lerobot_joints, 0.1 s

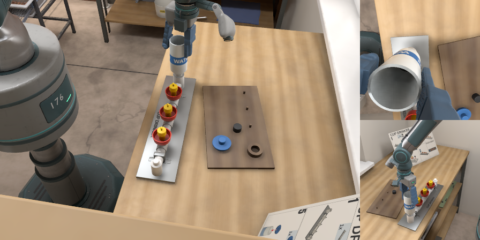R joints -26 34 108 1 37 126, 501 235 166, 1 1 -100, 98 -17 1, 60. Torso joints 266. Base. Camera 763 -562 795, -22 62 -75, 94 33 0
{"j1.pos": -26.4, "j2.pos": 33.8, "j3.pos": 108.3, "j4.pos": 0.5, "j5.pos": 37.0, "j6.pos": 126.0, "grip.pos": 66, "t1.pos": 266.3, "forward.pos": 0.0, "left.pos": 0.0, "turn_left.pos": 0.0}

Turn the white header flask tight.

{"j1.pos": -26.1, "j2.pos": 33.5, "j3.pos": 109.1, "j4.pos": -0.3, "j5.pos": 37.2, "j6.pos": 138.8, "grip.pos": 55, "t1.pos": 266.2, "forward.pos": 0.0, "left.pos": 0.2, "turn_left.pos": 0.0}
